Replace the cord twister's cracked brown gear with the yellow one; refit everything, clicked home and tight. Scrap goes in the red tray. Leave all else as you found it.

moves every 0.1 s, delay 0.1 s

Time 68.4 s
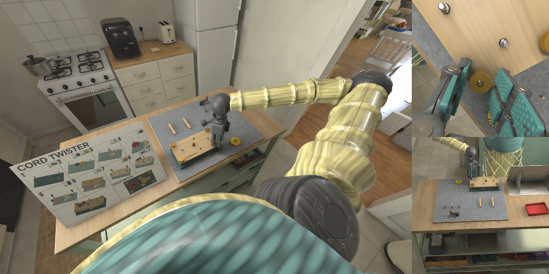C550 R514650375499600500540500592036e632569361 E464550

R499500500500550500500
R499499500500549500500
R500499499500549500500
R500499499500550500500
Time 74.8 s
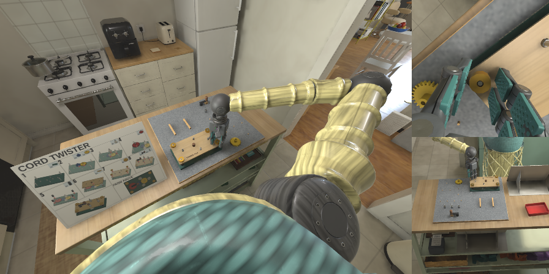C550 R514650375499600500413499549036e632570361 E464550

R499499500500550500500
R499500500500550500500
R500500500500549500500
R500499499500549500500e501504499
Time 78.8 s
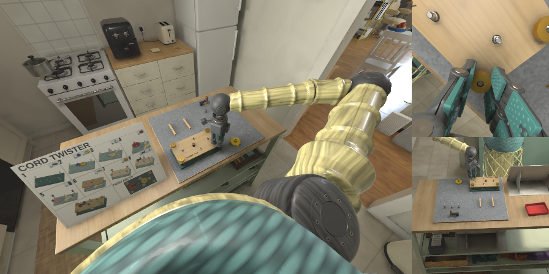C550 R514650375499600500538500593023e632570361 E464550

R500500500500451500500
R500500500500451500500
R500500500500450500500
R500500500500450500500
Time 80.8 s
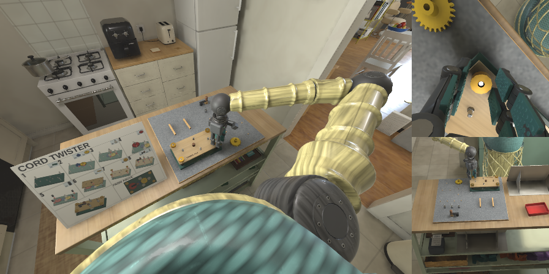C550 R514650375499600501447500415036e632570361 E464550

R499500499500525500500
R500499499500542499500
R500499499500549499500
R499500500500549500500
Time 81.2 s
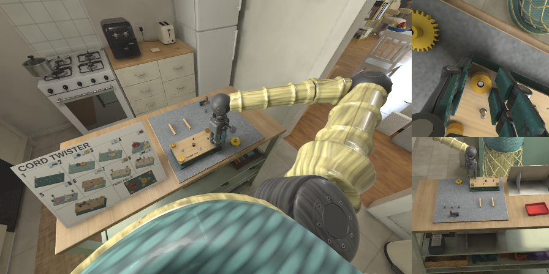C550 R514650375500600501415500447036e632569361 E464550

R499500500500549500500e502504500
R499499499500550500500
R500500499500550500500
R500499500501549500500
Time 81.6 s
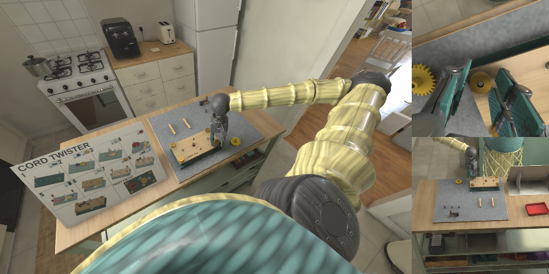C550 R514650375499600500402499520036e632570361 E464550

R500500500500549500500
R499500499500550500500
R499500499500549500500
R499499500500549500500
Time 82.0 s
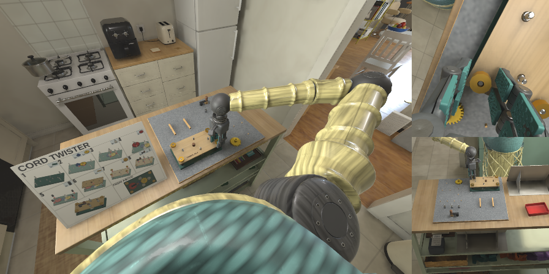C550 R514650375499600500442499582036e632570361 E464550

R500499500500550500500
R500500499500550500500
R499500499500550500500
R499499500500549499500
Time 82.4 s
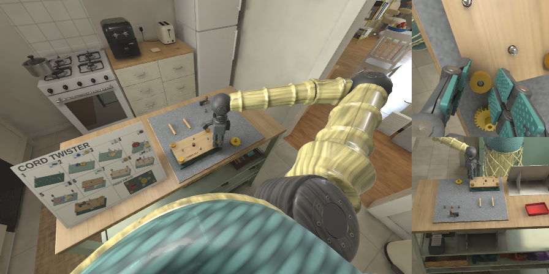C550 R514650375499600500515500599036e633570361 E464550

R500499500500549499500
R500500499500549500500
R500500499500549500500e501504500
R500500500500549500500
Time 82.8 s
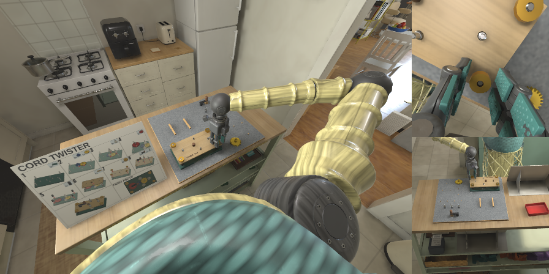C550 R514650375499600500578501562036e632569361 E464550

R499500500500550500500
R499499500500550500500
R500500499500549500500
R500500499500549500500
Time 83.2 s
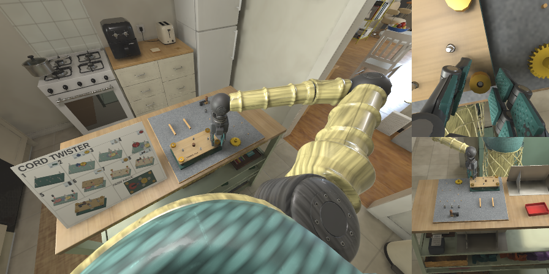C550 R514650375499600500600501491036e632570361 E464550

R499499499500549500500
R499499500500550500500
R499500500500550500500
R500500499500536500500
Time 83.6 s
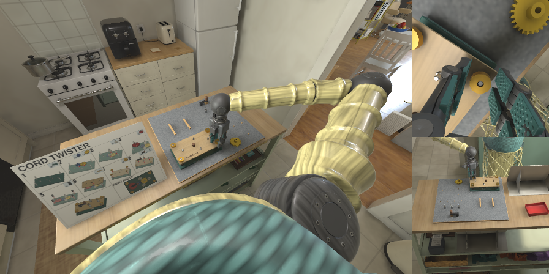C550 R514650375499600500566501425036e633570361 E464550

R500500499500515500500
hold
hold
R499499500500500499464
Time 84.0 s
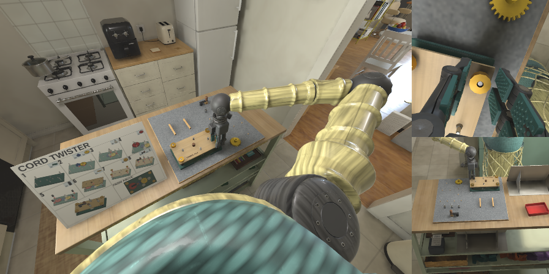C550 R514650375499600500547501412036e633570361 E464550

hold
hold
R500500500
R500500500500495500500
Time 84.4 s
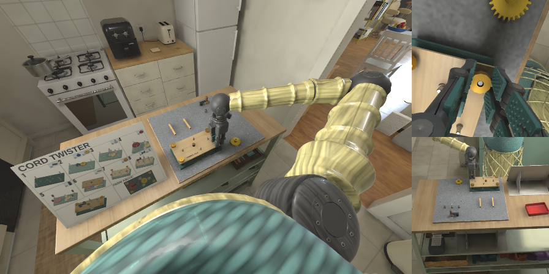C550 R514650375500600500547500412024e632570361 E464550

R500500500500477500500
R500500500500459500500
R500500500500452500500e502505500
R500500500500451500500
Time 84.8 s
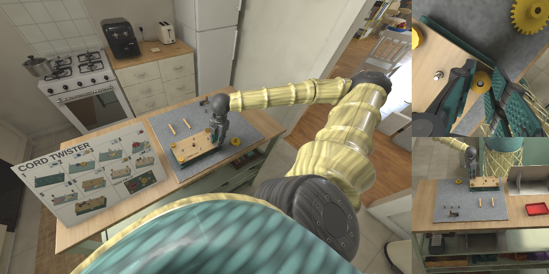C550 R514650375499600500579501439023e632570361 E464550

R500500500500450500500
R500500500500450500500
R500500500500450500500
R500500500500451500500
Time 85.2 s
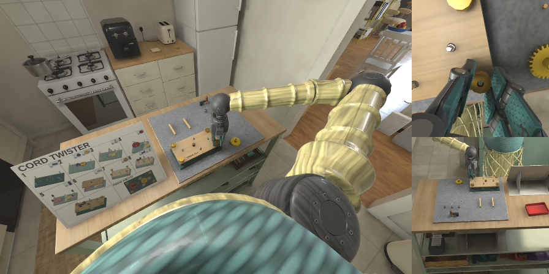C550 R514650375499600500599501510023e632571361 E464550

R500500500500451500500
R500500500500450500500
R500500500500450500500
R500500500500451500500
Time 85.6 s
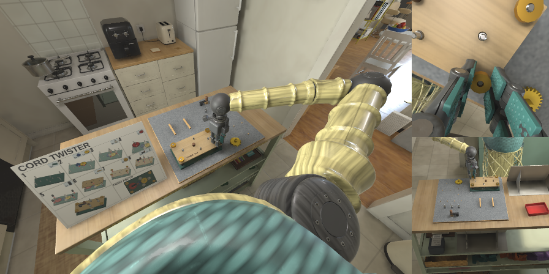C550 R514650375499600500565500576023e632570361 E464550

R500500500500451500500
R500500500500450500500
R500500500500450500500
R500500500500450500500
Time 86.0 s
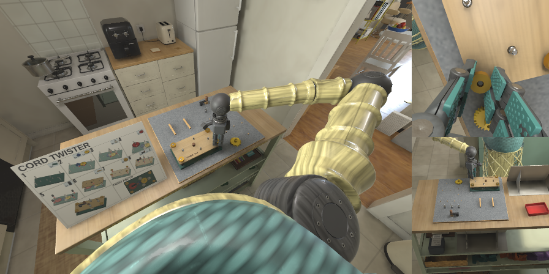C550 R514650375499600501495499600023e632570361 E464550

R500500500499451500500
R500500500499451500500
R500500499500451500500e501503500
R500500499500450500500
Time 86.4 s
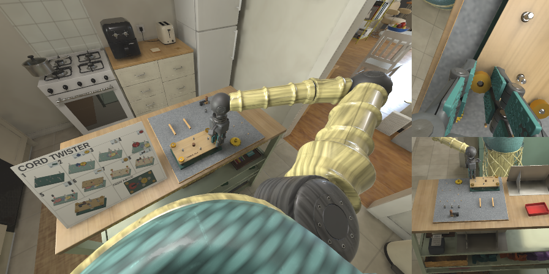C550 R514649375499600500428499569023e632569361 E464550

R500500499500450500500
R500500499500450500500
R500500500500451500500
R500500500500451500500
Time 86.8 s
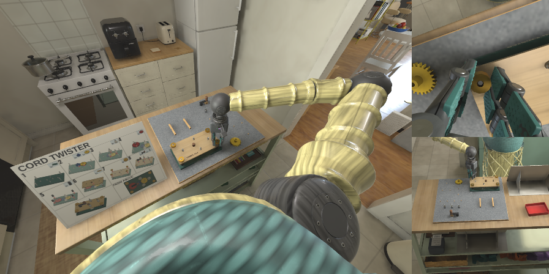C550 R514649375499600500400499500023e632570361 E464550

R500500500500450500500
R500500500500450500500
R500500499500450500500
R500499499500462500500
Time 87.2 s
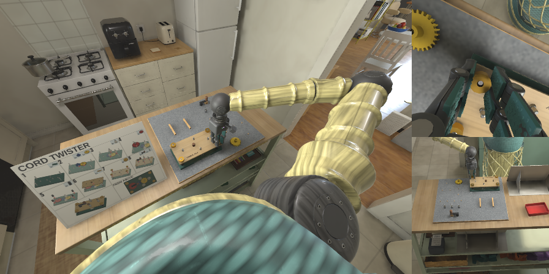C550 R514649375499600500427500431023e632569361 E464550

R500497500500482500500
R499496500
hold
hold
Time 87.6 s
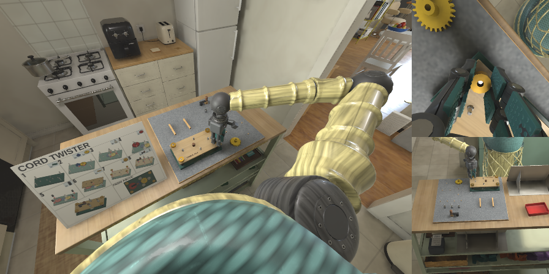C550 R514649375499600501447500415023e632569361 E464550

hold
R500489499
R501479502500502500500
R505477514500511500500
R509482529500522500500
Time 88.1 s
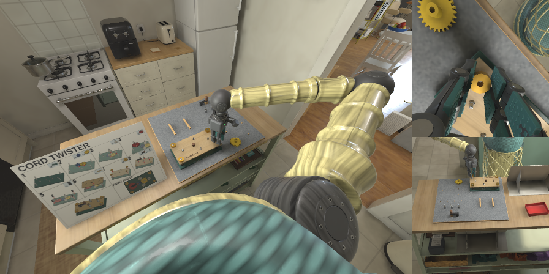C550 R514644375499600501446500416023e633569360 E464550

R513490542500530499500
R516499549500535499500
R517505551500538500500
R516507550501537500500
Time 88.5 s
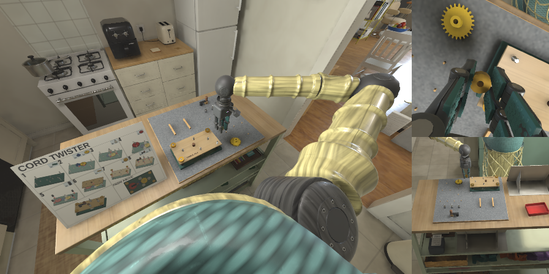C550 R520639392499600500416499446023e635570358 E464550

R516507550501537499500
R516508550501537499500e496501506
R517510551501537499500
R517511551501538500500
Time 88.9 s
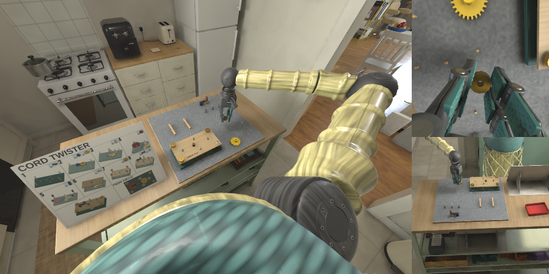C550 R528642415499600499400499500023e634569359 E464550

R516509551502538500500
R516509549501537499500
R516509549501537499500
R515508548501536499500
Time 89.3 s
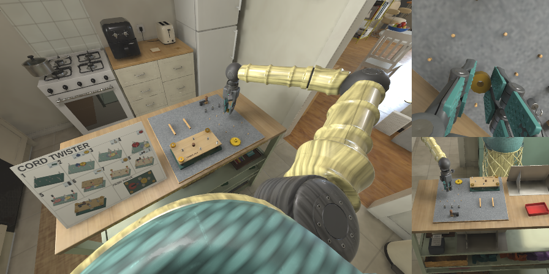C550 R536647437499600499416500554023e629567364 E464550

R512507540501529499500
R509505529502521500500
R504502515502512500500
hold
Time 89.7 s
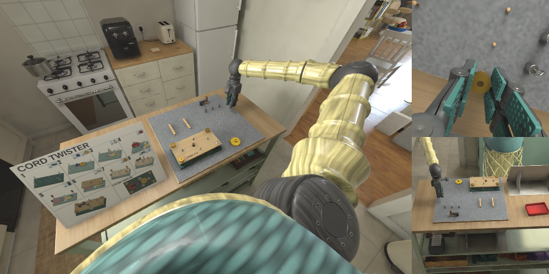C550 R542650454499600500448500585023e623565369 E464550

R498499499
hold
hold
hold
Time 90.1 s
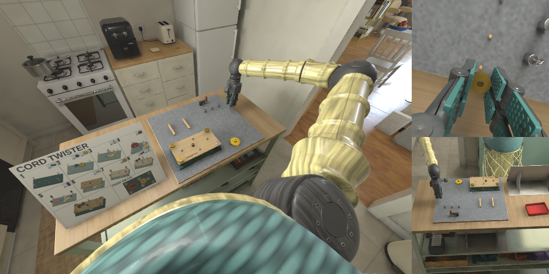C550 R541651455499600501451499587023e621565368 E464550

R498498497
R497498497
hold
hold
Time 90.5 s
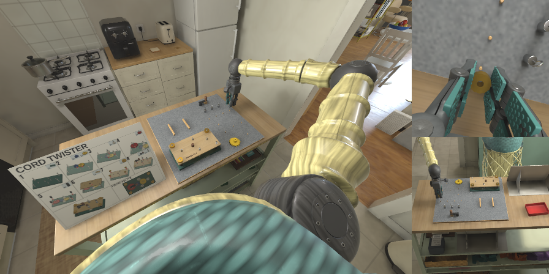C550 R540651454499600501451499587023e621565368 E464550

hold
R499508499
R499517500
R500521500e497506503
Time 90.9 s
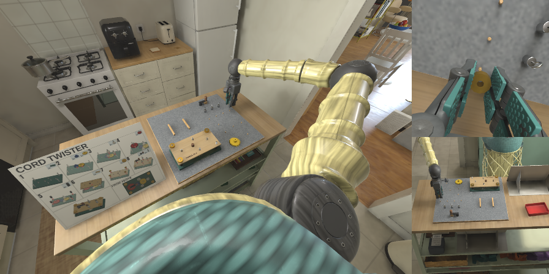C550 R540652454499600501451499587023e620565369 E464550

R501521499e497506503
R501516499500500500500e499505501
R500510500
R501509500
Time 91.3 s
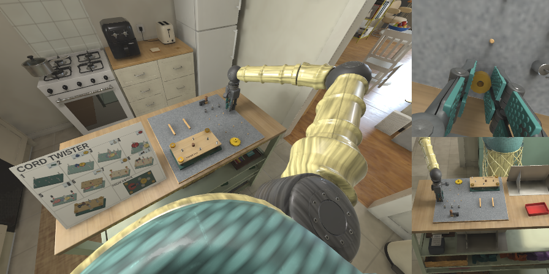C550 R541660455499600500451499587023e620566371 E464550

R501508500
R501508500
hold
hold
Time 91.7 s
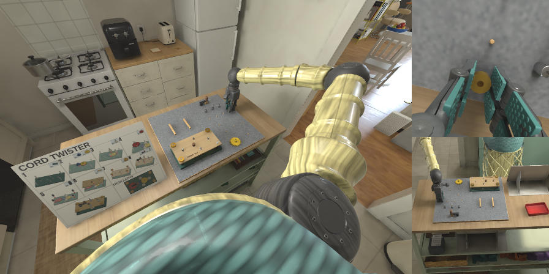C549 R542662456499600501451499587023e621567372 E464550

R501503500
R501498500
R501497500
hold
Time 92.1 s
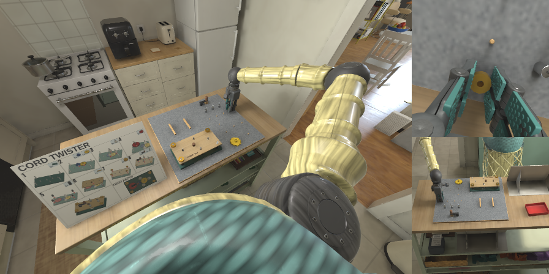C550 R542661456499600500451499587023e621567371 E464550

R500500499
R499502498
R498503498
R498503498
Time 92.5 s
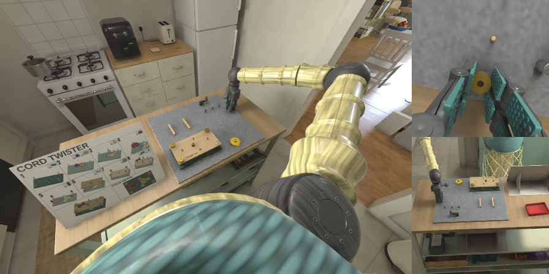C550 R541662455499600500451499587023e619567371 E464550

hold
hold
hold
R499499499
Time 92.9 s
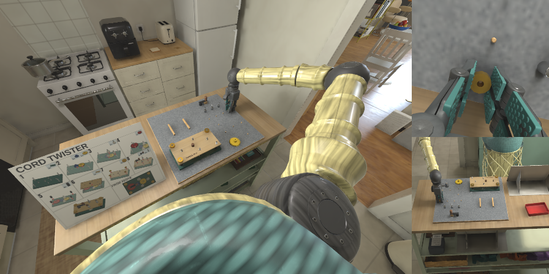C550 R540663455499600500451499587023e618567370 E464550

hold
R500500500
hold
hold
hold
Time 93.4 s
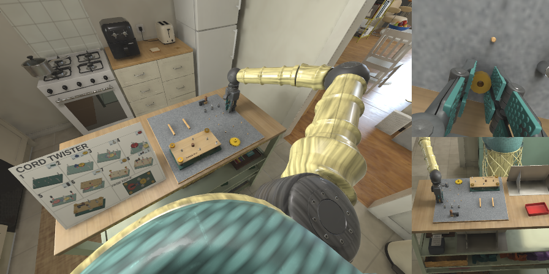C550 R541663455499600500451499587023e619567371 E464550

R500501499
R500502499
hold
hold
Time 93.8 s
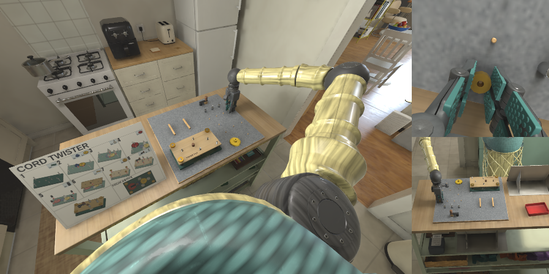C550 R541663455499600500451499587023e619567371 E464550

hold
hold
R501501501
hold
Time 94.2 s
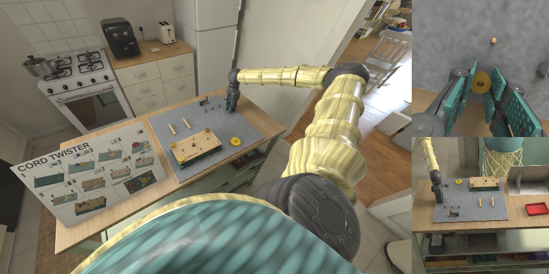C550 R542663456499600500451499587023e620567372 E464550

R501502500
hold
hold
R500502500500500499516
hold
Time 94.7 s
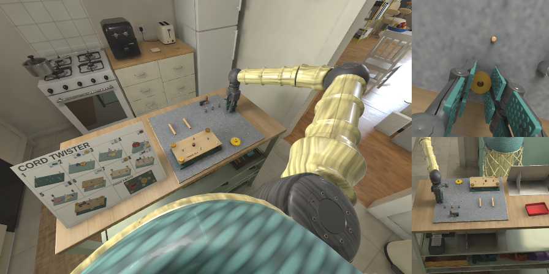C550 R542663456499600500451499587023e620567372 E464550

hold
hold
hold
hold
hold
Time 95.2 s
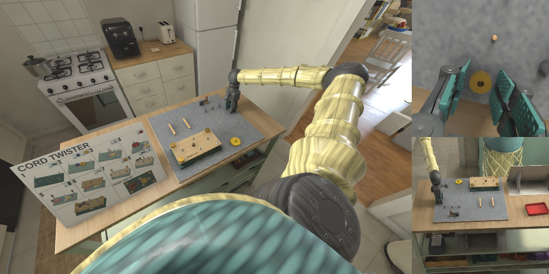C550 R542664456499600500451499587039e620567372 E464550

hold
R499498498
hold
R499498499
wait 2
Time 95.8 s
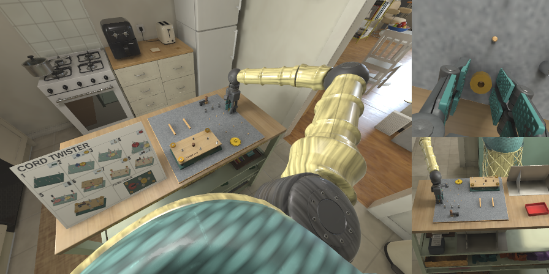C550 R542664456499600500451499587039e620567371 E464550

R499489499
R498479498500502500500
R493476490500513500500
R487478480500525500503
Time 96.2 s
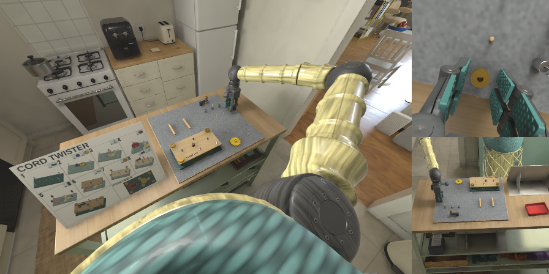C550 R541658455499600500454499589039e620566370 E464550

R482483474500534499500
R480488471500539499500e505501496
R479492470500540500500e504504497
R479493470500541500500
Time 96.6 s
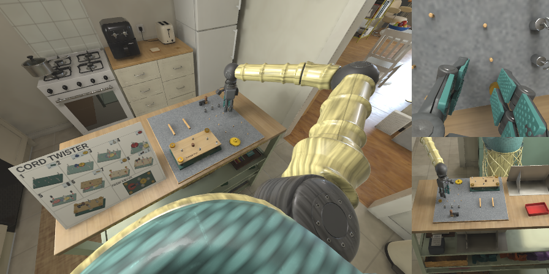C550 R533651443500600501506499600042e623565367 E464550

R479493469499541500500
R479494469499541500500
R480494471499541500500
R481494471500541500500
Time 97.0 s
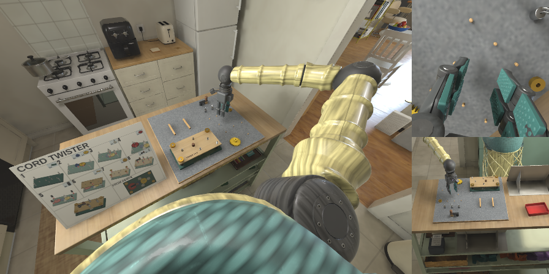C550 R525649431500600501563500578042e624565367 E464550

R481494471500541501500e500501500
R481494471499541501500e499500501
R481494471499541500500e497499503
R480494471499541500500
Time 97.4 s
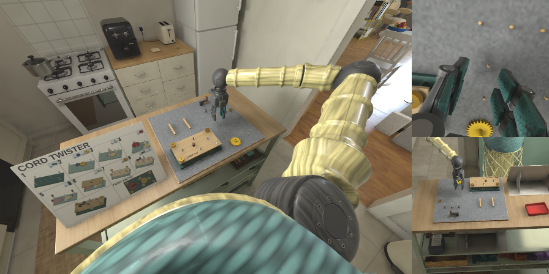C550 R516646418499600501597501526042e624564368 E464550

R479494470500541500500
R479493469500541500500
R480493470500541500500
R481495472499539500500
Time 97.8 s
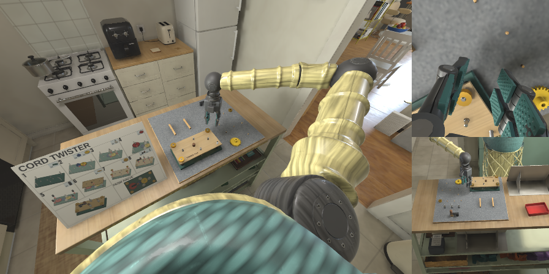C550 R508644405499600501593501464042e622563370 E464550

R485496478499532501500
R488496484500523501500
R494498491500512500500
R498499496
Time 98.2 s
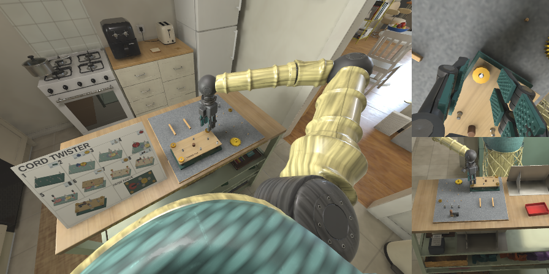C550 R501642397499600501570501428042e618560373 E464550

hold
hold
hold
hold
R500510500
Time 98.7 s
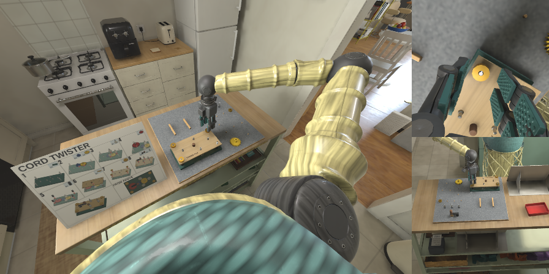C550 R501642396499600501569501428042e618560373 E464550

R500519500e499508502
R500520500e499508502
R500516500
R500508499
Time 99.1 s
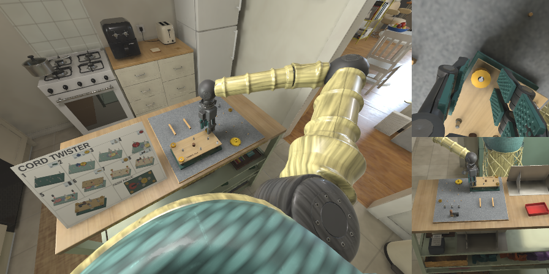C550 R502648397499600500569501428042e617562374 E464550

hold
hold
R500500500500500500460
R500500500500500500460
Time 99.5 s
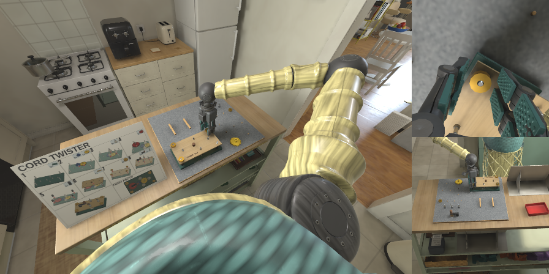C550 R502650397499600501569501428042e617562374 E464550

R499500499500500500462
hold
hold
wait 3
R499499500500479500500
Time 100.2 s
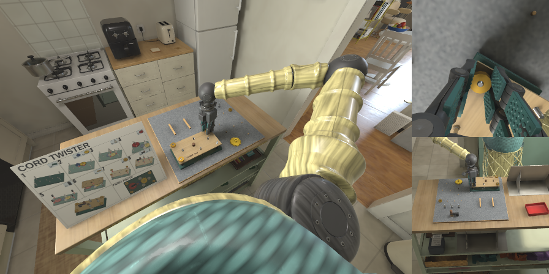C550 R502650397499600500569501428023e616562374 E464550

R499499500500457500500
R499499500500449500500
R499499500500449500500e501501500
R499499500500450500500
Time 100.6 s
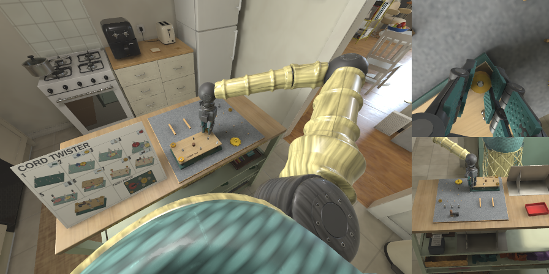C550 R502650397499600500596501471023e616561374 E464550

R499499500500450500500
R499499500500449500500
R499499500500449500500e500502500
R499499500500450500500
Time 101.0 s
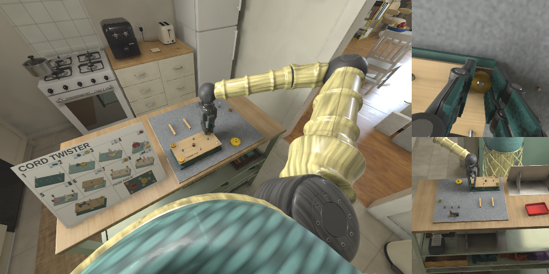C550 R502651397499600500589500546023e616561374 E464550

R499499500500449500500
R499499500500449500500
R499499500499449500500e501501500
R499499500499449500500
